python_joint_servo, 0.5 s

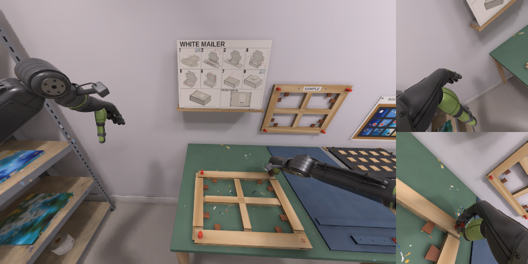R joints 86 59 -108 90 48 -39 55, 585 -356 44, 10 -8 -99, 100 0 10, 1, tips 15 39 125, 24 53 125, 6 57 126, -10 43 56, -22 42 51. L joints 94 64 -61 102 76 -91 35, 501 330 338, 1 0 -100, -100 0 -1, 96, tips 15 12 123, 21 -106 124, 4 -106 125, -13 -107 122, -28 -104 102. Torso joints 399. Base. Camera 111 5 589, 84 4 -54, 5 -100 0
right.servo_j([1.498, 1.030, -1.888, 1.564, 0.832, -0.674, 0.966])
right.gripper.move(0.001)
right.move_thumb(0.015, 0.039, 0.125)
right.move_index(0.024, 0.053, 0.125)
right.move_middle(0.006, 0.057, 0.126)
right.move_ring(-0.010, 0.043, 0.056)
right.move_little(-0.022, 0.042, 0.051)
left.servo_j([1.643, 1.114, -1.070, 1.787, 1.324, -1.588, 0.604])
left.gripper.move(0.096)
left.move_thumb(0.015, 0.012, 0.123)
left.move_index(0.021, -0.106, 0.124)
left.move_middle(0.004, -0.106, 0.125)
left.move_ring(-0.013, -0.107, 0.122)
left.move_little(-0.028, -0.104, 0.102)
torso.move(0.399)
base.move(0.000, 0.000, 0.000)

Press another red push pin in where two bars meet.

right.servo_j([1.448, 1.009, -1.888, 1.529, 0.797, -0.643, 0.995])
right.gripper.move(0.000)
right.move_thumb(0.016, 0.053, 0.119)
right.move_index(0.022, 0.049, 0.123)
right.move_middle(0.005, 0.049, 0.122)
right.move_ring(-0.011, 0.043, 0.056)
left.servo_j([1.643, 1.106, -1.072, 1.777, 1.321, -1.588, 0.602])
